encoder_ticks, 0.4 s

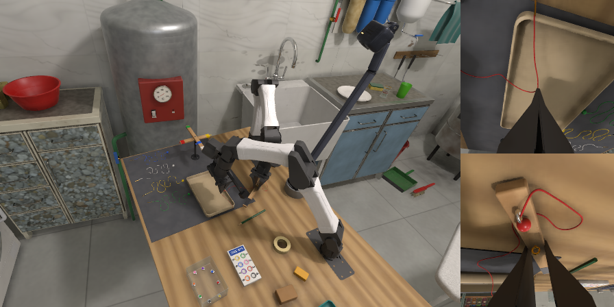R joints 74 -13 143 26 110 32, 167 -68 13, 44 27 -85, -59 80 -5, 17. L joints 53 39 67 58 84 -28, 343 -71 53, 8 -28 -96, 99 15 4, 0. Camera 665 566 854, -37 -68 -64, -91 41 8
2887,1900,3676,2340,3304,2413,17,2650,2488,2814,2710,3002,1727,0

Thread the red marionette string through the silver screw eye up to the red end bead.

2887,1891,3656,2389,3304,2413,7,2612,2488,2830,2626,3001,1760,0
